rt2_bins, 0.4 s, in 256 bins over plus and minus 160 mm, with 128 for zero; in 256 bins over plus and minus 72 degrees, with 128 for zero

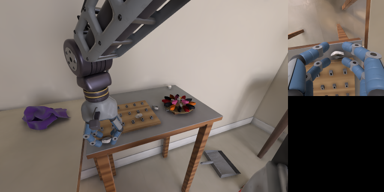R 625 187 49, 1 0 -100, 11 99 0, 24, tips 19 -20 147, 18 20 147, -18 20 146, -18 -20 147. Base. Head -19 28. Camera 327 160 344, 83 -29 -47, -33 -94 0

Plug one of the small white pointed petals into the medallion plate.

0 128 129 122 128 128 130 166 128 123 128 128 133 128 128 133 128 128 123 128 128 128 128 128 128
